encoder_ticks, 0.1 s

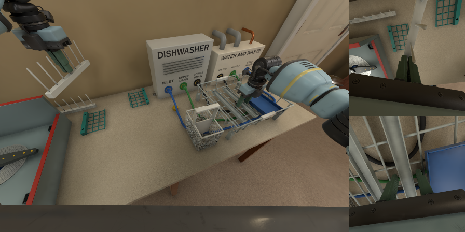R joints 109 36 -80 54 -99 88 -5, 656 -361 69, 2 0 -100, 38 -92 0, 40. L joints 138 44 -93 63 97 -105 19, 602 393 290, 0 1 -100, -1 -100 -1, 3. Torso joints 383. Base. Camera 200 0 501, 65 0 -76, 0 -100 0
3286,2462,1138,2668,922,3045,1989,40,3615,2553,984,2770,3156,854,2267,3,383,0,0,2048

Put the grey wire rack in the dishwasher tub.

3286,2462,1138,2668,922,3045,1989,18,3615,2553,984,2770,3156,854,2267,0,383,0,0,2048
